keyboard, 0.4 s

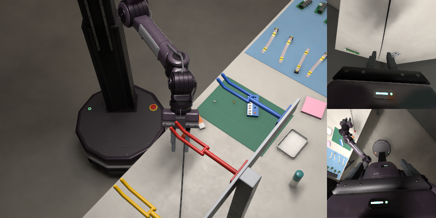R -345 385 805, 0 100 0, -100 0 1, 110. L 6 1033 541, -4 77 -64, 100 0 -7, 30. Camera 2026, -4 83 55, 100 5 0

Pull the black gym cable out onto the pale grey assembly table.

R> s1 L> a1 r11 w5
